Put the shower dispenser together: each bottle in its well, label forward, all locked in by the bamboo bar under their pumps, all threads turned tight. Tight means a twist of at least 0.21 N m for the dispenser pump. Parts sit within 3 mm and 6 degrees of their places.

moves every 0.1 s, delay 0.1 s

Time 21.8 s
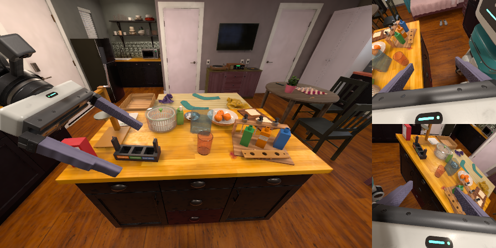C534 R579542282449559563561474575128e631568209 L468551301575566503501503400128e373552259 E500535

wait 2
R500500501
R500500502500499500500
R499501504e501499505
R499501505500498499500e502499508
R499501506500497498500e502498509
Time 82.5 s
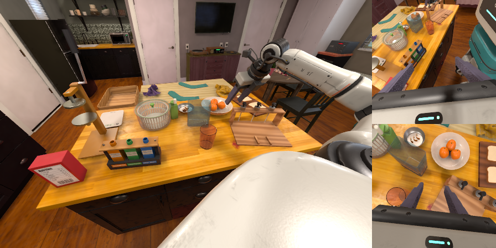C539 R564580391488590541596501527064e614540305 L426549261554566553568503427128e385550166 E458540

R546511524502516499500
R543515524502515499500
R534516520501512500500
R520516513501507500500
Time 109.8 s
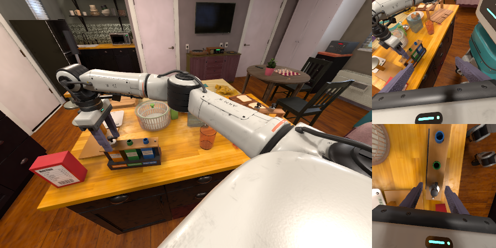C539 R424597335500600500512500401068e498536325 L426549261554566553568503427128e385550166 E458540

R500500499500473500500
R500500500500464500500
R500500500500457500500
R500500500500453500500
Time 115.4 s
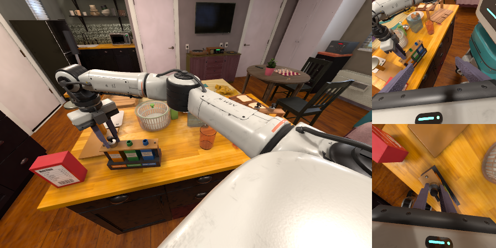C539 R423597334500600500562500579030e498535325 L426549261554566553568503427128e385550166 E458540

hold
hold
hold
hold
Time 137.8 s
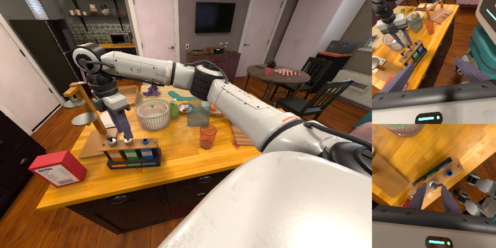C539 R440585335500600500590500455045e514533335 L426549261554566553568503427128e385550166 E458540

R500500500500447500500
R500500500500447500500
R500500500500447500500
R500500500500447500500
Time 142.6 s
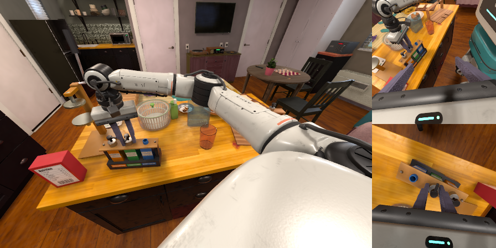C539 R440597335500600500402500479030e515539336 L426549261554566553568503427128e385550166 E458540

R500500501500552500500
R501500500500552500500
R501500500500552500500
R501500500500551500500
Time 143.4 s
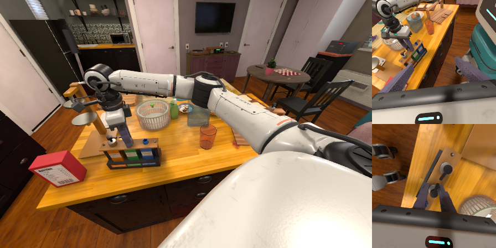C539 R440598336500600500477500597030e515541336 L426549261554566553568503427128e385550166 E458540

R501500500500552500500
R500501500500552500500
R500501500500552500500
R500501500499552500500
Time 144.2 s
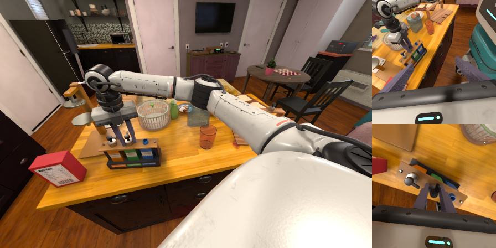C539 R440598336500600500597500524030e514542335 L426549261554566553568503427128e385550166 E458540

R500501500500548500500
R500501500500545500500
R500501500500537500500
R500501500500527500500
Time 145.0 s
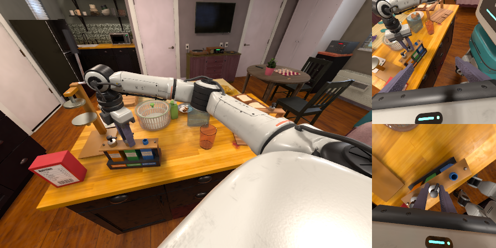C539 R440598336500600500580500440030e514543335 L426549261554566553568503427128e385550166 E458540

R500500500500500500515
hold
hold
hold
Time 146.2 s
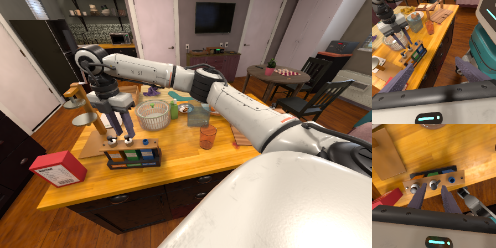C539 R440586336500600500599500490045e514535335 L426549261554566553568503427128e385550166 E458540

R499501500500449500500
R500500500500447500500
R500499500500446500500
R500500500500446500500
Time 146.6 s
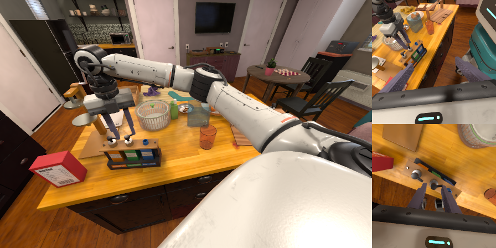C539 R440586335500600500578500563045e513535335 L426549261554566553568503427128e385550166 E458540

R500500500500447501500
R500500500500447501500
R500500501500446500500
R500500501500446500500
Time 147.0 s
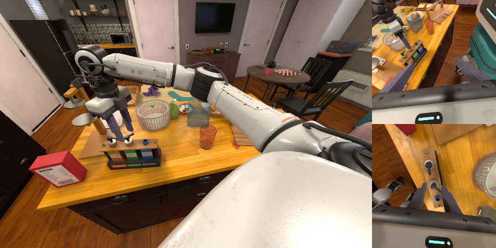C539 R440586336500600500508500600045e514535335 L426549261554566553568503427128e385550166 E458540

R500500500500447500500
R501500500500451500500
R500502500500456500500
R500511500500465500500
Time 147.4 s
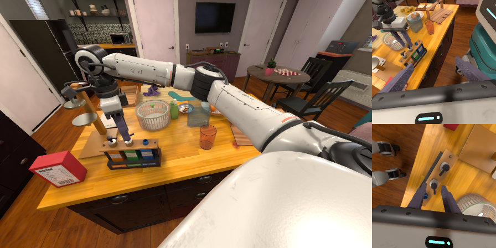C539 R440587336500600500439500580045e514534335 L426549261554566553568503427128e385550166 E458540

R500521500500475500500
R500526500500480500500
R500526500500481500500
R500517499500488500500
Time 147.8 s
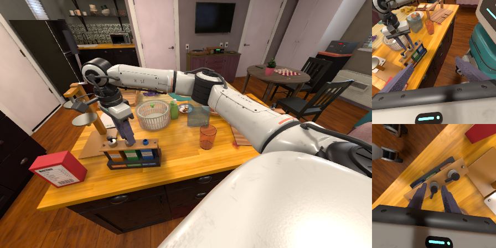C539 R440597336500600500416500554045e515539336 L426549261554566553568503427128e385550166 E458540

R500506500500496500500
hold
hold
R500499500500500500479
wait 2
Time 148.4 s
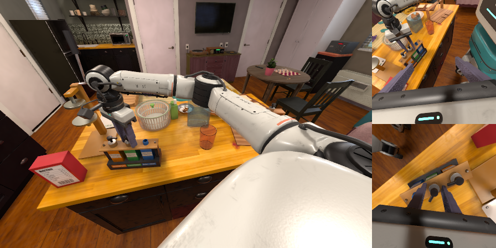C539 R440598336500600500414500551045e515540336 L426549261554566553568503427128e385550166 E458540

hold
hold
hold
hold
R500500499500504500493
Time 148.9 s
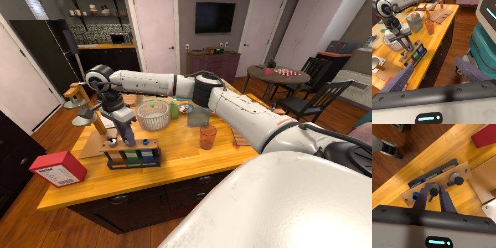C539 R440598336500600500414500551030e515540336 L426549261554566553568503427128e385550166 E458540

R499500499500509500504
R499500499500511500500
R499500498500512500500
R499501498500525500500
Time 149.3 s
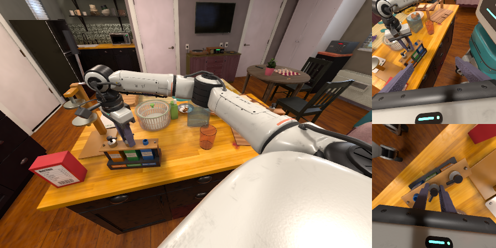C539 R440598335500600500421500562030e515540335 L426549261554566553568503427128e385550166 E458540

R499501499500539500500
R500501499499546501500
R499501499500547500500
R500501500500540500500
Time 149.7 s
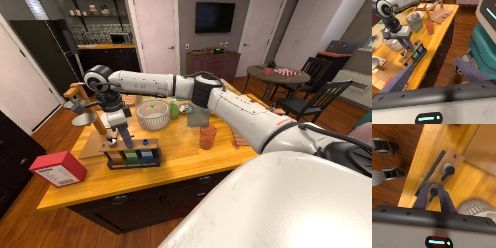C539 R440598335500600500466500594031e514540335 L426549261554566553568503427128e385550166 E458540

R501501500500530500500
R501501502500517500500
R500501501500507500500
R500501500
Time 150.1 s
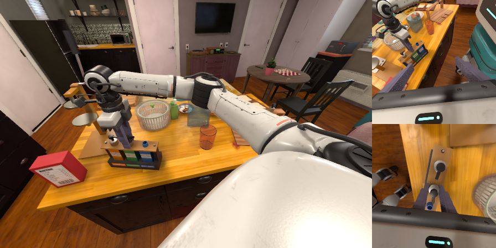C539 R440598335500600500501500600030e515541335 L426549261554566553568503427128e385550166 E458540

hold
R500501500500501500523
hold
hold
hold
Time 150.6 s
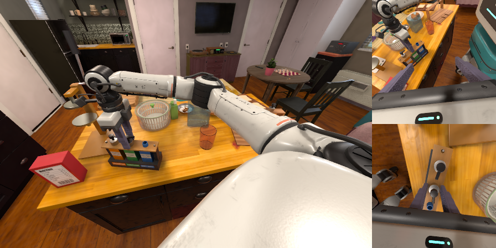C539 R440599335500600500501500600053e515541335 L426549261554566553568503427128e385550166 E458540

R500499500
R500492500
R500484500
R501474500
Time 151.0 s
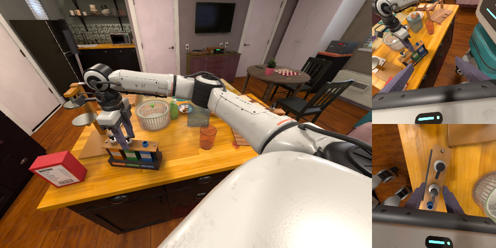C539 R440595335500600500502500600053e514539335 L426549261554566553568503427128e385550166 E458540

R503467501500501500500
R514469505500504503500
R529476509500508506500
R541483514501511507500
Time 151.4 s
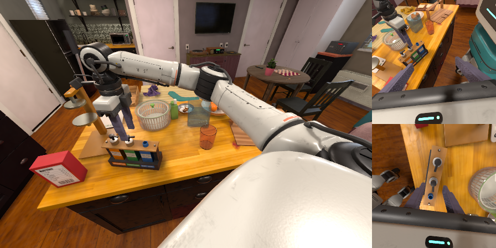C539 R447583337495600501508500600053e523535339 L426549261554566553568503427128e385550166 E458540

R546489516501513508500
R547494516501513509500
R548496517501513509500
R549498517502514508500
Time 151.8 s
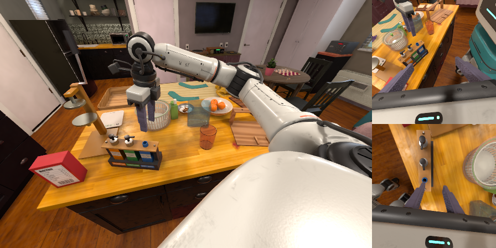C539 R467579345482598505527500596053e550537343 L426549261554566553568503427128e385550166 E458540

R549499517503514507500
R549499518503513507500
R550499518503513506500
R550499518503514505500
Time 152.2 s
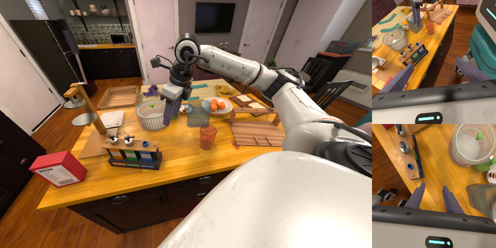C539 R488578352473595515547500588053e577538337 L426549261554566553568503427128e385550166 E458540

R550499518503514505500
R550499517502514504500
R551498517502514503500
R551498518503515503500
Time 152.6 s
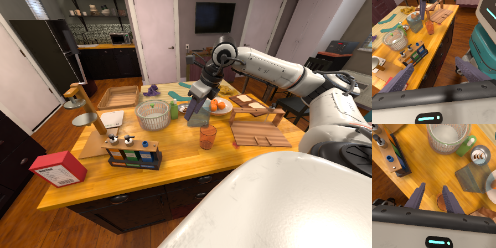C539 R510578360471592525564500577053e599537323 L426549261554566553568503427128e385550166 E458540

R552499517502515502500e535496464
R552499517501515501500e528499467
R552499517501514501500
R552499517501514500500
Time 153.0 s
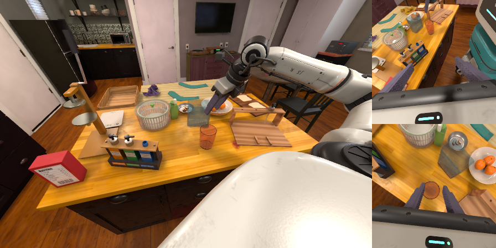C540 R533577368474591533580501560053e613535308 L426549261554566553568503427128e385550166 E458540

R553499516501515499500
R553499516500515499500
R553500516500515500500e511500477
R552501516500514500500e509501480
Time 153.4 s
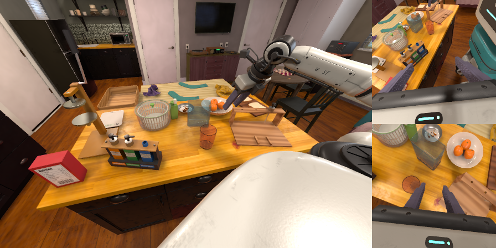C539 R556576375482591538591500541053e619533297 L426549261554566553568503427128e385550166 E458540

R552500516500514499500e506499485
R553501516500514499500e505500487
R553501516501513499500
R553502516501512500500
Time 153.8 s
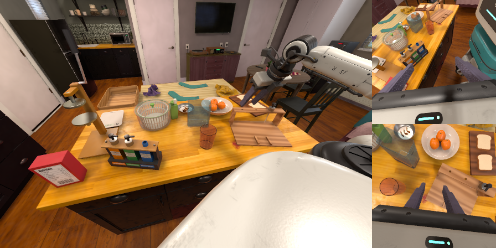C539 R579577382490591541598500522053e621533290 L426549261554566553568503427128e385550166 E458540

R552503515500512500500
R552504515500511499500
R551505516501510499500e500503501
R552506516501510500500
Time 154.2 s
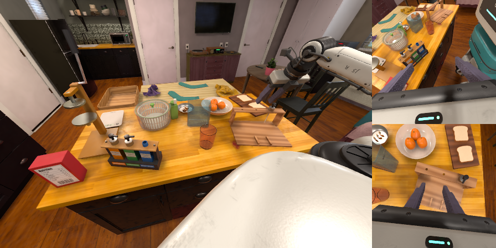C539 R601579389497591542600500506053e622533289 L426549261554566553568503427128e385550166 E458540

R551508516501510500500
R549513516501509499500
R544516515501508499500
R530516512501506499500
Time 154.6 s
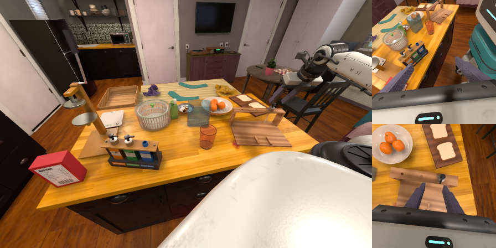C539 R623584396503590543600501492053e620533292 L426549261554566553568503427128e385550166 E458540

R515515508
R505509504500501499500
R501503502
hold
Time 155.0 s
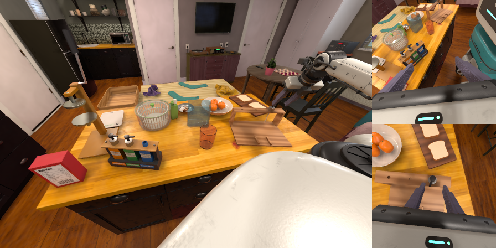C539 R627588398504590543599500490053e620534294 L426549261554566553568503427128e385550166 E458540

hold
R500493499500502500500
R501485498500504500500e500501500
R500477499500507500500
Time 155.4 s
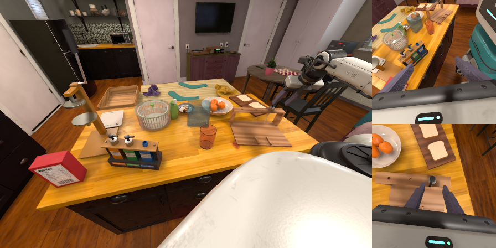C539 R627585398506590543599500487053e620534294 L426549261554566553568503427128e385550166 E458540

R499474502500509500500
R496483509500509500500
R493497515500509500500
R493515511500509500500
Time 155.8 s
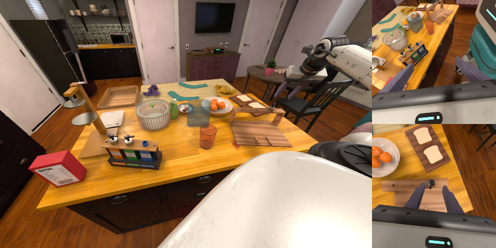C539 R625578401511590542596500474053e617532299 L426549261554566553568503427128e385550166 E458540

R496527503500509500500
R499526499500507500500
R500519499
R500510500501501500500
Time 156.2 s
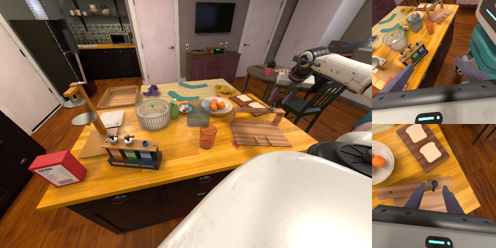C539 R624588402516590540593500464053e617532300 L426549261554566553568503427128e384550166 E458540

hold
hold
hold
R501506503499500500500
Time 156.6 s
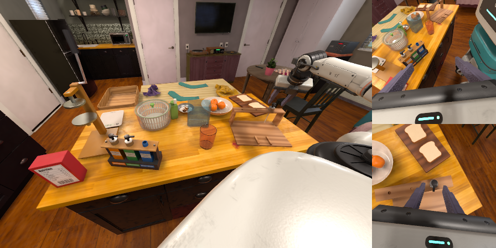C539 R624589402516590541593500464053e617532299 L426549261554566553568503427128e385550166 E458540

R502513506
R502519509
R503520510
R503518508
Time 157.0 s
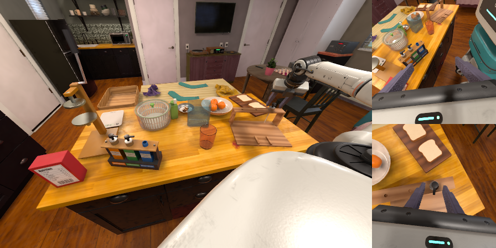C539 R625596405516590540593500464053e615533303 L426549261554566553568503427128e385550166 E458540

R502514506
R502508503
R501502501
hold
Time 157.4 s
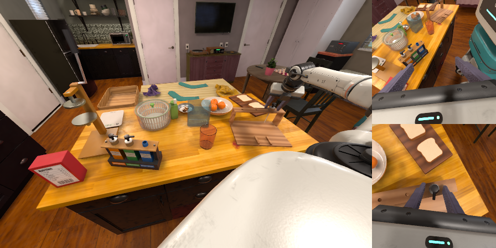C539 R626600407516590540593500464053e614534305 L426549261554566553568503427128e384550166 E458540

hold
R500500500500500500471
hold
hold
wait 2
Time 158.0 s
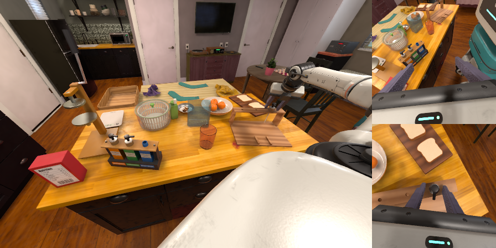C539 R626600407516590540593500464031e615534305 L426549261554566553568503427128e385550166 E458540

hold
R500499500
R500492500500500500493
R500482500500500500504e501503499
R500470500
